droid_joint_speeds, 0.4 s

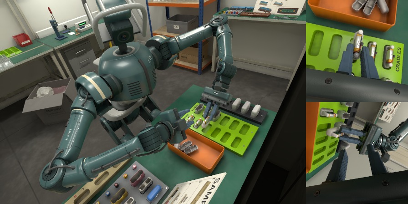R joints 66 57 -64 119 126 -43 9, 393 -40 158, 1 94 -34, -56 29 78, 36. L joints 115 48 -122 114 -50 40 -48, 416 78 75, 1 -65 -76, -100 0 -1, 15. Torso joints 266. Base. Camera 667 -430 643, -59 50 -63, 73 67 -15

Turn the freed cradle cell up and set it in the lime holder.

[0.04, 0.01, -0.03, 0.00, 0.02, 0.00, 0.32, 0.67, 0.01, -0.06, -0.03, -0.03, -0.05, 0.02, 0.04, 0.89, 0.000, 0.000, 0.000, 0.000]
